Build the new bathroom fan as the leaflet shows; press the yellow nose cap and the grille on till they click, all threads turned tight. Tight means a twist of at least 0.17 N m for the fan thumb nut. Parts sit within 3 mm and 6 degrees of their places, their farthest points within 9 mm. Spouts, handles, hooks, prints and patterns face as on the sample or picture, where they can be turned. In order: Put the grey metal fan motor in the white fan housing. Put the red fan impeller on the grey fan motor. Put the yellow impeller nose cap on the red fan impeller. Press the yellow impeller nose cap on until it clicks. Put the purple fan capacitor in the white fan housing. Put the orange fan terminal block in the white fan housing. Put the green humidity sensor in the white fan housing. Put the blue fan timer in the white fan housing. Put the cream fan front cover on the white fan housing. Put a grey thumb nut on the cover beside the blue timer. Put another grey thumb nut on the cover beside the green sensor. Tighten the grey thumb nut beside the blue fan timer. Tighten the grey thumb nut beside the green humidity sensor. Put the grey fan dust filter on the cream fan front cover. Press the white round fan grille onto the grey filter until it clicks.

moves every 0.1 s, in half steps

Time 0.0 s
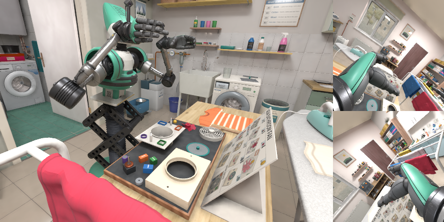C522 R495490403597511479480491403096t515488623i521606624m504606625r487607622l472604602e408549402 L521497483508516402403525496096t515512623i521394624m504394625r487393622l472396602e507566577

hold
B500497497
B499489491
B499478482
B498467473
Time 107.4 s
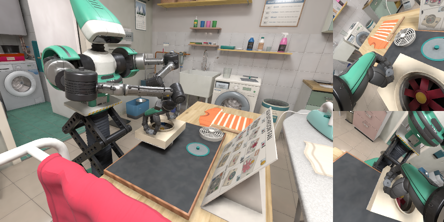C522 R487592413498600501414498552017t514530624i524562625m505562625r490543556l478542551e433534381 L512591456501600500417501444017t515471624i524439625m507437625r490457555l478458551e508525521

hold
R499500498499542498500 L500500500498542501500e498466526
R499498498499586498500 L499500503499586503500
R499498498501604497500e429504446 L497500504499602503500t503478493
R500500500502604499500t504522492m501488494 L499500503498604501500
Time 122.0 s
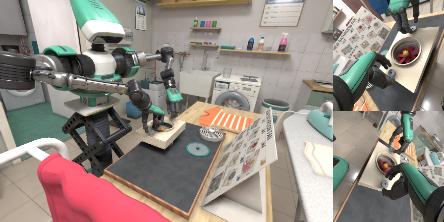C522 R486588412499600500557500582035t515522624i524572625m507572626r490540566l479539559e399523363 L511587456499600499449500586035t515478625i523428625m506428626r490460566l478461560e502519560

R502500499500406500500 L502498499499406498500
R502502499500396500500e582522528 L501500497500396500500
R503500501500388500500 L501502497502388499500
R501506502500384500500e596510550 L500508500502384499500e520494379
R500516500500384500500 L500514500502382499500e512502381
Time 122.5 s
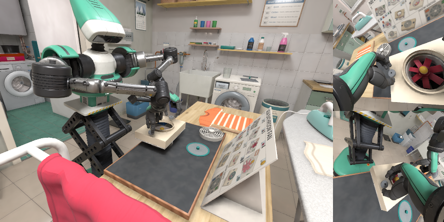C522 R487589413500600501463499593035t515522624i524572625m507572626r490540566l479539559e420529371 L511588456500600498400500506035t515478625i523428625m506428626r490460566l478461560e508518538

R500516500500384500500 L500516500503382501500e504512391
R500516500498392501500 L498514501503392501500e492498399
R500510500496432500500 L498508501503432501500e490486437
L498502501e494492473
R499498498497496499500 L498498501500496500500
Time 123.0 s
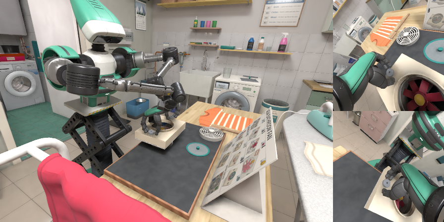C522 R487592413499600501410499544035t515522624i524572625m507572626r490540566l479539559e434530382 L511591456500600499422499437035t515478625i523428625m506428626r490460566l478461560e507518519

L498500501
hold
hold
hold
R500498500 L500500500
L500502500
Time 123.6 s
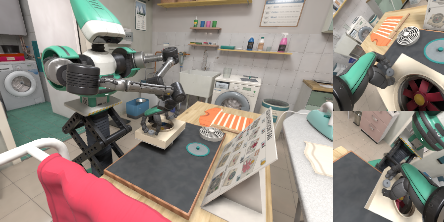C522 R487592413499600501410499544035t515522624i524572625m507572626r490540566l479539559e434530382 L511591456500600499422499437035t515478625i523428625m506428626r490460566l478461560e507518519

hold
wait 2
R500500500t500505500i500494500m500494500 Lt500493500i500505500m500506500
R500502500499502498500t500511500i500488500m500489500 L500498500501502502500t500489500i500510500m500511500
Rt500505500i499497500m500497499 L500498500501504502500t500494500i500511500m500506500
R500500500502510499500t501518495i499492497m499491496r500500498l500500498 L500498500500510500500t500495499i500505500m500506499
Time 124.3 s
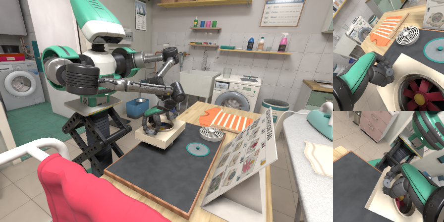C522 R487592413500600500411500545021t515528624i524564626m507565626r490540566l479539559e434530382 L511591456499600499422499438021t515472625i523436625m506435626r490460566l478461560e507518519

R500500500502544499500t503530488i498487495m499486493r500500497 L500500500500544500500i500500499m500503499
R499500498500580500500t504538482i497480492m499481491l500500497e455504461 L498500501500580500500t502482495i499506498m500509497r500499499l501500499e500480557
R497498499500598500500t504535483i497481493r500500497 L498498501499598498500t504469488i498513496m499514494r500500497l501500497
R498498501500604500500t505536483i497481493m499481492r500500497l501501498e426494449 L498498501498604501500t505460481i498518493m499520490e497488593
R498498501500606500500l501501498 L498498501498604501500t504463482m499519490r500500497
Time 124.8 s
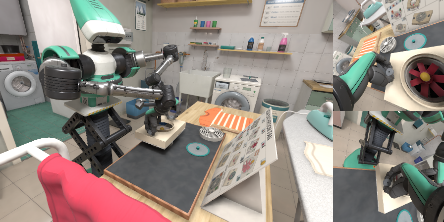C522 R487593412500600500460500592017t515532623i524563624m506564624r490540562l479540556e421531372 L511591456499600499400499504017t516469624i524437625m506436626r490460564l479461557e507514535

R498498501502606499500r500500497l501501498 L501498502498604501500t503465484i498516494m499519491r500500497l501499497
R498498501501606497500t505535483m499483492l500500498e410486461 L498498501498606501500t502468486i497514495m499518492r500500497e479506598
R500498500502604499500t505534484i497484494m499484493r500500497l500500498 L498498501498604501500t502470488i497513496m499516493r500500497
R500498500502592499500t504532485m500485493l500500498e436474483 L498498501498592501500t501473489i497511496m500515493r500500497l500500498
R501498502502580499500t504531487i497485495r500501498l500501498 L501498502498580501500t501475490i498510496m500514494l500500498
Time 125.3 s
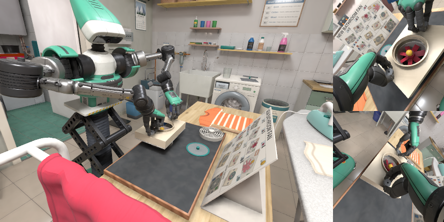C522 R487592412500600500552500585016t515532623i525563625m505563624r491540558l479540553e400526363 L511591456499600500445499583017t516469624i524438625m505436626r491460560l479460554e502516557

R501498502500574500500t504530487m500486494e469460497 L503500501498574501500t501477492i498510497m500513495r500499497l500500498
R498498501500570500500i497486495r499501499 L502498499497570499500t500478492i499509497m500512495l500499498
R499500503500566500500t505528488i497487495m499486494r499501499l500501499 L502498499499566498500
R499500503500566500500t505526489m500487494 L502498499500566500500r499499499
R501500502500572500500i497488496r500502499 L500498500500574500500t500476492i498510497l500499499
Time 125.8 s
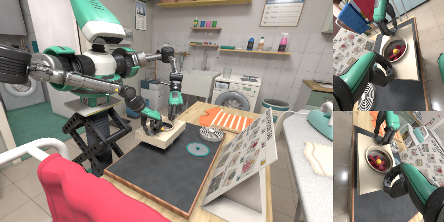C522 R486593412500600500593500536016t514531623i524563625m505563625r490541556l478542551e394518363 L511591456499600500506500600017t515469624i524438625m506437626r490459557l479459551e502519559

R503500501500580500500m500488495e508558493 L500498500498582501500t501475491m500513495r499498499e511524487
R502498499500590500500t505527489i497487496m500487495 L500498500498590501500
R502500495500602500500t505528488 L498498497500598500500
R504500498500606500500e582504521 L497500499500604500500t501476491m500513494
R503500501498608501500 L500500500500606500500e519518407
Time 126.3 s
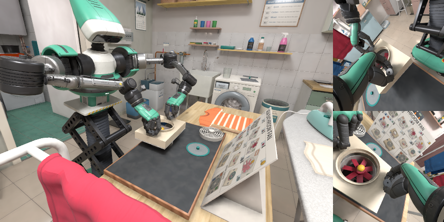C522 R487593412500600501589500454017t514531623i524563625m505563625r490543556l478542551e404526364 L512591456500600500579500561017t515469625i523438625m506437626r490457556l478458551e508527545

R503500501498608501500e605498545 L499500498500606500500t500477492i499509497m500512495
R502500499499606503500e597498551 L499498498500608500500t500478492
R500500500499606503500t505527489i498486495e587500555 L499500498502608499500
R499500503499606503500e582482562 L499500498502606499500
R499500503499588503500e563466556 L500498500502586499500
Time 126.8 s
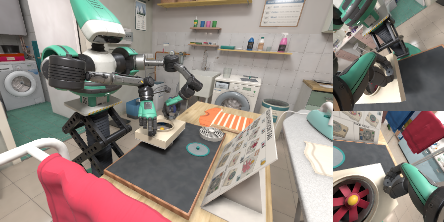C522 R487593413501600501510501400016t514531623i524563625m505563625r490543556l478542551e428523377 L511592456499600499594501467017t515470624i524438625m507436626r490457556l478458551e508529520

R498498501499546503500 L500498500501546497500
R498498501 L500498500503514496500
Rt504524491i497488495m501489495
Rt503522492i497489496m501490496
hold
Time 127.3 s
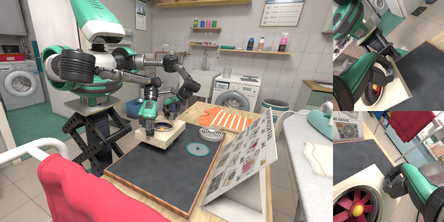C522 R487593413500600500490500401017t515531624i523563625m506563625r490543556l478542551e432521381 L511592456499600500586501449017t515469624i524438625m507436626r490457556l478458551e508528516

Rt503523491i498488496m500489495
Rt503525491i498487496m500488495
Rt503526490i498486495 L498496501
Rt503527489m499487494
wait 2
Rt502515495i499492497m500493497 Lt500487496i499505498m499507497
R498498501t500501500i500499500m501500500e503488505 Lt500499500i500501500m500501500
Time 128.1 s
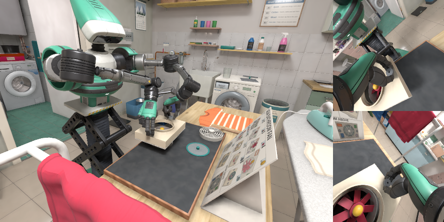C522 R487593413500600500490500401017t515531623i524564625m505563625r490543556l478542551e432521381 L511591456500600500586500449018t515470624i524438625m507436626r490457556l478458551e508528516

Rt500499500i500501500m501501500e500482504 Lt500501500i500499500m500499500
Rt500498500i500502500m501502500 Lt500501500i500498500m500499500
Rt500498500i499502500m500502500 Lt500501500i500498500m500498500
Rt500498500i499502500m500502500 Lt500502500i500497500m500498500
Rt500493500i499507500m500507500r500499502l500499501 Lt500508499i500492500m500493499r500502502l500501501
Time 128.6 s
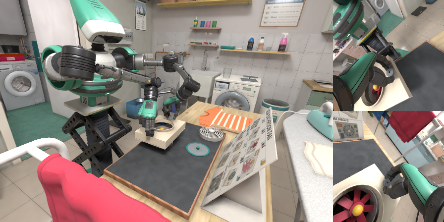C522 R487592413500600500490500401024t515528624i524567625m506567625r490543556l478542551e432519382 L511591456500600500586500449024t515473625i524435625m507433626r490457556l478458551e508528516

Ri500508500m500506500r500498506l501498505 Li500494500r500502506l501502505
Ri500505500m500504500r500499505l500498504 Lt500505500r500500505l500502504
Ri500501500r500499503l501498504 Lt500501500i500499500m500499500r500501504l501501506
Rt500499501i500498500r500500502l500499504 Lr500500502l500501504
Rr500500502l501499504e503492505 Lr500500502l501501504
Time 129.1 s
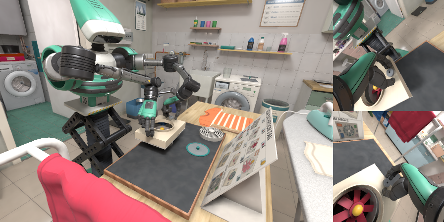C522 R487592413500600500490500401036t515522624i523573625m506572625r490541561l479539556e432519381 L511591456500600500586500449036t515479624i524429625m507428625r490460562l479461557e508528516

Rr500500502l500500503 Lr500500502l500500502
Rr500500502 L500498500r500500502
R498496501500480500500r500500502 L499496498498478501500r500500502l500500501
R500488500501434502500r500500502e463474475 L499490498497432499500r500500502e508498548
R500482500501398502500e434476454 L499486503499398498500e509492582
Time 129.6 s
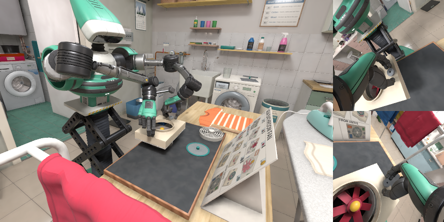C522 R487592413499600501512501401036t515521625i523572625m506572625r490541565l478539559e429515380 L511590456500600499595500469036t515479624i524428625m507428625r490459565l478461560e508528521

R498480501500386500500r500499501e413486443 L497480504500386500500e505494600
R496484500500384500500e399496442 L496484502498384501500e497492607
R497492499502384499500e391504448 L500492500498382501500e488488610
R500496500502388499500e399512458 L500496500498386501500e481488602
R500500500502394499500 L498498501498394501500
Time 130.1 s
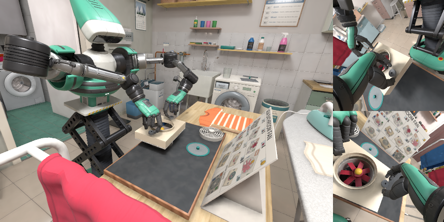C522 R487589413498600500593502463036t515521625i523572625m506572625r490540566l479539559e404514366 L511587456500600500573500569036t515479624i524428625m507428625r490459566l478461560e507525548

R499500498501402497500e434510479 L498498501498402501500e476480573
R499498498501414497500 L500498500498414501500e478468551
R501498497502426499500e480500497 L500498500498424501500e481458531
R502498499503430501500 L498500501498430501500
R502498499502432499500 L497498499498432501500
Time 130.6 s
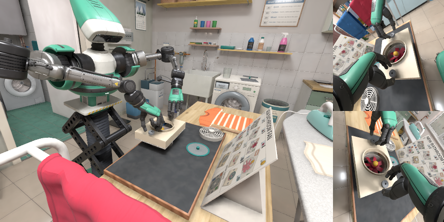C522 R487588413499600499592501540036t515521625i523572625m506572625r490540566l479539559e394516363 L511587456500600499502501600036t515479624i524428625m507428625r490459566l478461560e501516560

R502502499502432499500 L498502501501432502500e494480501
R501500497502432499500e520530498 L499500498500432500500
R500500500500430500500 L500502500500430500500
R502498499500420500500 L502496499500420500500
R500498500500410500500e561524514 L502496499500410500500
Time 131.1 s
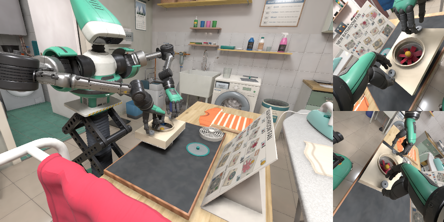C522 R487588412499600500547501588036t515521625i523572625m506572625r490540566l479539559e401524363 L511587456499600498440501580036t515479624i524428625m507428625r490459566l478461560e501514558

R498500501502400499500 L499500498500400500500
R501500502502392499500e588514536 L501500497502390499500e523482396
R501508502500386500500 L502508499503384501500
R503512501499384498500e595508555 L502512499501382502500e511502380
R500518500498384501500e588506561 L500518500501382502500e506514387
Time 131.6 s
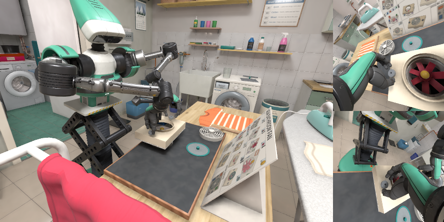C522 R487590413500600502450498587036t515521625i523572625m506572625r490540566l479539559e423528373 L511589456500600497400499491036t515479624i524428625m507428625r490459566l478461560e506511532

R500516500497384499500e577502560 L498518501503384501500e499526400
R500512500497418499500 L496512500503418501500
R502504499496464500500 L496504500503464501500
hold
hold
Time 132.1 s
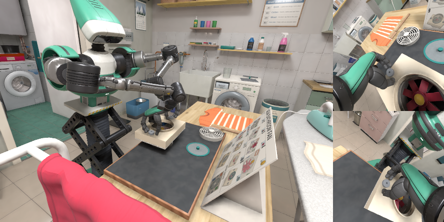C522 R487592413499600501410499544036t515521625i523572625m506572625r490540566l479539559e434529382 L511591456500600498423499437036t515479624i524428625m507428625r490459566l478461560e506515518

hold
hold
R500502500 L500502500
L500502500
R500500500
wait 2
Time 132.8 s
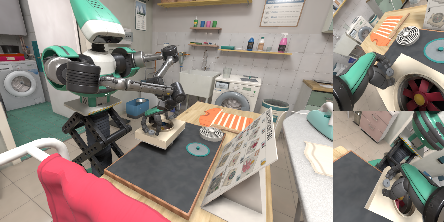C522 R487592413500600501410499544036t515521625i523572625m506572625r490540566l479539559e434529382 L511592456500600499422499437036t515479624i524428625m507428625r490459566l478461560e506516518

R499500498500502500500t500502500m500499500 L500500500500502500500t500499500i500501500m500502500
Rt500508500i500494500m500493500 Lt500494500i500506500m500507500
R499500498502502499500t500512500i500489500m500488500 L500498500500502500500t500488500i500511500m500512500
R500500500502510499500t501511498i500495499m500496499 L500498500500510500500t500497500i500501500m500502499
R500500500500544500500t500502500i500499500m500499500 L500500500500544500500t501484496i499507498m499508497r500500498l501499498
